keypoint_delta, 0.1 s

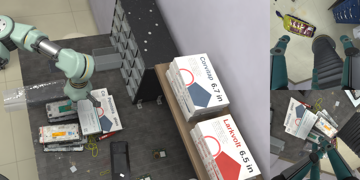R -37 993 510, 0 100 0, -95 0 -31, 29, tips 0 31 132, 13 12 155, -16 9 156. L -643 973 656, 0 100 0, 95 0 31, 142, tips 0 82 147, 71 -41 147, -71 -41 147. Camera 1995, 15 85 50, 98 -17 0

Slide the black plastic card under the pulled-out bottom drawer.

R493502512506499503497500499t500503498i500500500m501499500 L500500500499501499499501499
